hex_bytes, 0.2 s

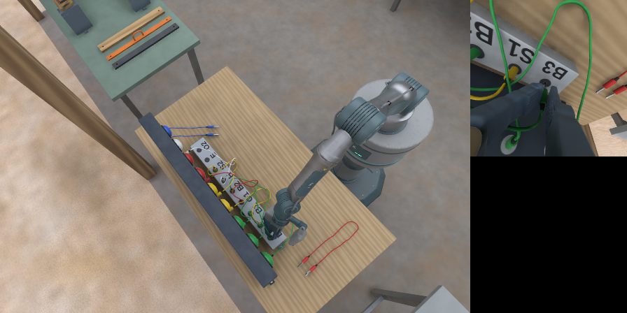R 38 1295 139, -20 91 -37, 80 -7 -60, 11. Base. Camera 1382, -9 93 36, 100 9 0

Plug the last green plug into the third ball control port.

8297FE85E7E980980CFF9800800800
